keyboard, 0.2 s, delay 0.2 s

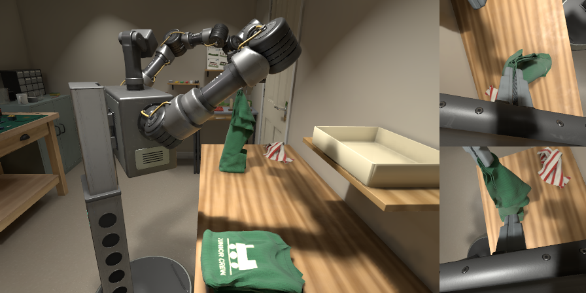R 129 130 1061, -1 77 64, 100 0 1, 0. L 98 128 1184, 20 90 -38, -85 35 39, 4. Base. Camera 566, 1 34 94, 100 -2 0

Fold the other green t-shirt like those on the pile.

R> f8 s8 i3 z13 L> q6 x2
